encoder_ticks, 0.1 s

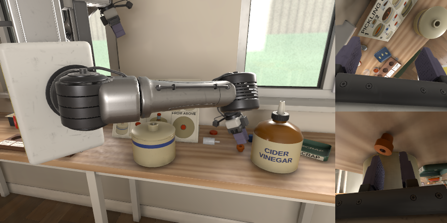R joints 87 19 -111 69 -107 83 -56, 652 -187 58, 16 -41 -90, 93 37 0, 29. L joints 145 66 -93 121 121 -100 -138, 342 293 503, 35 -12 -93, -33 -94 0, 94. Torso joints 357. Base. Camera -50 -663 466, 53 78 -33, 82 -57 -3
3043,2262,786,2833,826,2990,1410,29,3694,2800,990,3429,3419,909,474,94,357,0,0,2048

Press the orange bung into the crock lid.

3070,2279,788,2894,822,2996,1393,29,3693,2800,990,3429,3419,909,474,94,357,0,0,2048
